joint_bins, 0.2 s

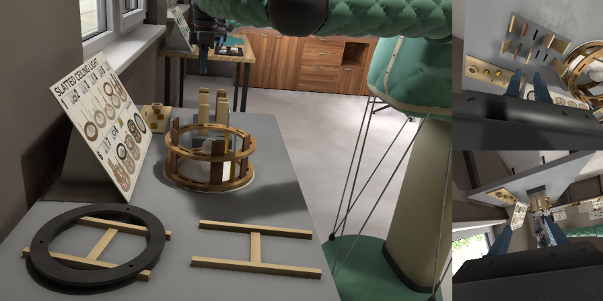R joints 52 81 -63 94 -30 66 90, 702 -525 972, 15 89 -42, -99 17 1, 66. L joints 91 24 -93 100 90 -87 83, 750 -47 978, 0 1 -100, -13 99 1, 25. Torso joints 666. Camera 792 1214 1259, -10 -91 -41, -99 8 8

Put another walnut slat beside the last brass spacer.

128 128 128 128 128 128 128 154 122 120 125 125 122 131 114 58 128
